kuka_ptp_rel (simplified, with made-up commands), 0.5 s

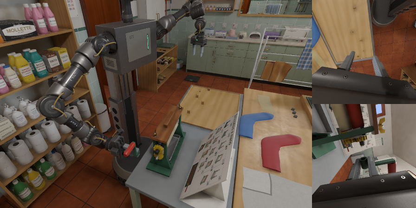R joints 11 64 -79 95 63 7 150, 470 -432 1000, 96 27 1, 0 0 100, 21. L joints 144 61 -130 140 -78 22 -119, 349 388 1232, 0 0 -100, -98 20 0, 54. Torso joints 905. Base. Camera 877 -778 1614, -52 65 -55, 79 61 -3

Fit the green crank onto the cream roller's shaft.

R: PTP_REL {A1 -0.22, A2 -4.04, A3 -0.61, A4 -7.11, A5 1.20, A6 2.10, A7 2.52}
R: GRIP(0.0)
L: PTP_REL {A1 0.04, A2 -0.03, A3 0.03, A4 0.01, A5 -0.01, A6 0.06, A7 0.03}
